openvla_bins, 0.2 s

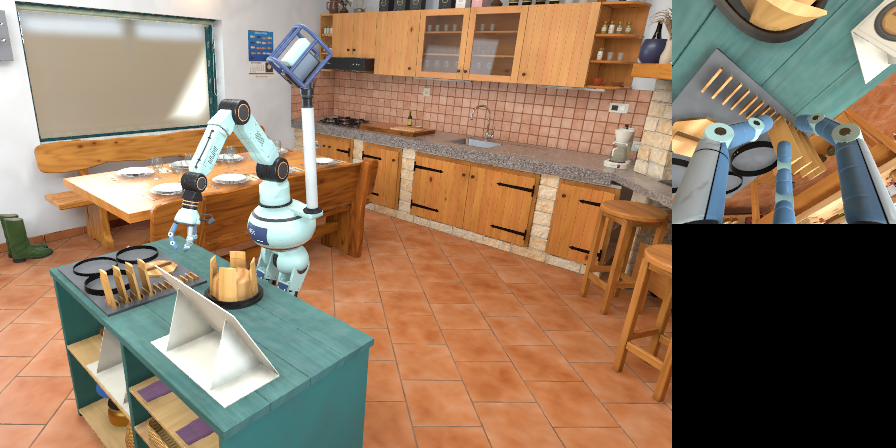R -584 88 1786, -18 98 4, -38 -3 -92, 31, tips 0 -23 147, 20 11 146, -20 12 147. Base. Camera 897, 3 -94 -34

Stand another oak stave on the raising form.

88 131 115 126 151 134 55 128 128 128 128 128 128 128 128 128 128 128 128
